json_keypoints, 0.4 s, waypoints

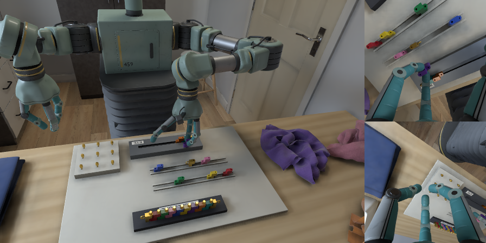R 417 -286 165, 0 0 -100, 1 100 0, 18, tips 0 -17 146, 14 9 146, -14 9 146. L 463 106 72, 22 -1 -98, -2 -100 0, 74, tips 0 111 126, 11 -4 147, -11 -4 147. Base. Camera 987 -84 584, -75 24 -62, 26 96 6
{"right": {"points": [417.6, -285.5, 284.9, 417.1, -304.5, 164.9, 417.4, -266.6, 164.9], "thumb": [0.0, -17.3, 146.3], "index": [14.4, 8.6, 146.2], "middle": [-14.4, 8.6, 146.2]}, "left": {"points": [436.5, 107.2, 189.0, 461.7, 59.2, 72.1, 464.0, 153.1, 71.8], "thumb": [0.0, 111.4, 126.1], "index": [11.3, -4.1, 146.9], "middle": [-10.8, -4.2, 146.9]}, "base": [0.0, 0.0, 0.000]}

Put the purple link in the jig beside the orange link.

{"right": {"points": [417.5, -286.0, 284.7, 417.1, -305.2, 164.7, 417.4, -267.0, 164.7], "thumb": [0.0, -17.5, 146.0], "index": [14.7, 8.9, 146.3], "middle": [-14.7, 8.9, 146.3]}, "left": {"points": [394.6, 69.4, 177.4, 422.5, 28.2, 61.3, 424.6, 107.7, 60.7], "thumb": [0.0, 112.6, 125.4], "index": [4.9, -3.0, 144.5], "middle": [-3.2, -3.5, 143.7]}}
